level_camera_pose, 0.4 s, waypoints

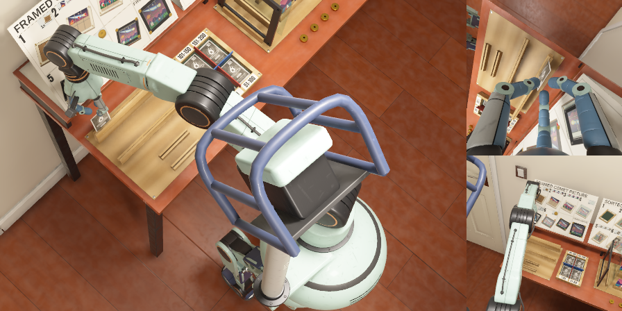R -204 1533 672, 17 97 -16, -73 23 64, 17, tips 0 -17 146, 14 8 146, -14 8 146. Base. Camera 1675, 9 94 34, 99 -10 0
R449883418517597484427523564017t500500500i500500500m500500500 B500500500

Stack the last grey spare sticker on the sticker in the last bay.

R450890417517597484427523564003t500507500i494497500m507496500
